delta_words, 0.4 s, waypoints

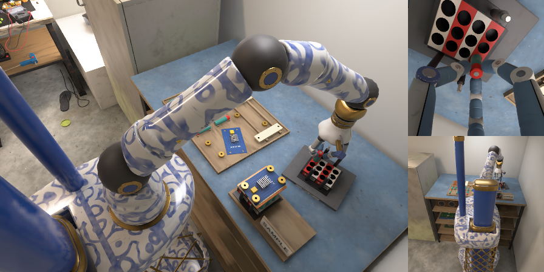R 382 663 453, 1 100 0, -75 1 67, 18, tips 0 -16 146, 15 9 147, -15 8 147. Base. Camera 1597, 1 79 61, 100 -2 0

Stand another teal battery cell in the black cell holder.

R up 4 tipaway 0 open 7t500495500i503502500m497502500 B500500500
